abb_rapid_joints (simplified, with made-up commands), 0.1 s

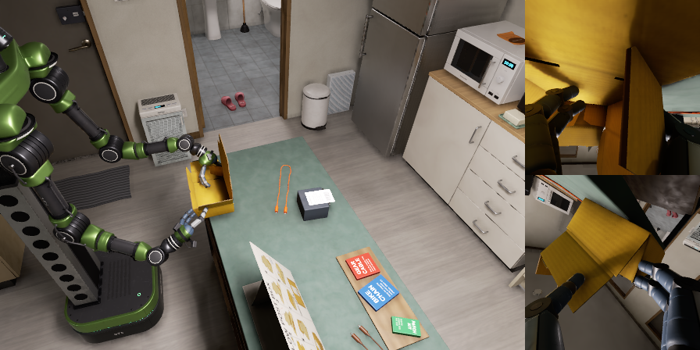R joints 25 -6 84 131 -55 116, 557 -216 916, 61 79 3, -63 51 -58, 73, tips 0 -49 145, 12 44 146, -12 39 146. L joints -9 16 81 26 -41 -147, 667 1 863, 19 -74 -64, 97 26 -2, 83, tips 0 50 145, 12 -53 144, -12 -46 147. Torso joints 613. Base. Camera 598 -1238 2064, 17 70 -69, 97 -25 -2
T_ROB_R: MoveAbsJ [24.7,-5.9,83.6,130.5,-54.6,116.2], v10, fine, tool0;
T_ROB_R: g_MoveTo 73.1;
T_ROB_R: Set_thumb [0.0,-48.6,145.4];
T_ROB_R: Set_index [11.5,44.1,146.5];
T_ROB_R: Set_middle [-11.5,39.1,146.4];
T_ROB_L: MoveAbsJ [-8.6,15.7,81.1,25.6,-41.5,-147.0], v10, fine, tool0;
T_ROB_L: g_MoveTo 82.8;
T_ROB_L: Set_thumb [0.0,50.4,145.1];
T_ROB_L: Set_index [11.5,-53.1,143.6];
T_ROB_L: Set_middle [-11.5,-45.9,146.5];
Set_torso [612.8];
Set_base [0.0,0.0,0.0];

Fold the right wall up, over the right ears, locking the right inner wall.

T_ROB_R: MoveAbsJ [24.6,-5.8,83.7,130.5,-55.2,115.6], v10, fine, tool0;
T_ROB_R: g_MoveTo 68.2;
T_ROB_R: Set_thumb [0.0,-44.6,145.6];
T_ROB_R: Set_index [11.5,40.8,146.4];
T_ROB_R: Set_middle [-11.5,40.2,146.4];
T_ROB_L: MoveAbsJ [-8.6,15.6,81.4,25.4,-41.4,-146.9], v20, fine, tool0;
T_ROB_L: g_MoveTo 65.6;
T_ROB_L: Set_thumb [0.0,47.2,145.9];
T_ROB_L: Set_index [11.5,-44.1,146.6];
T_ROB_L: Set_middle [-11.5,-45.6,146.5];
Set_base [-0.1,0.0,0.0];
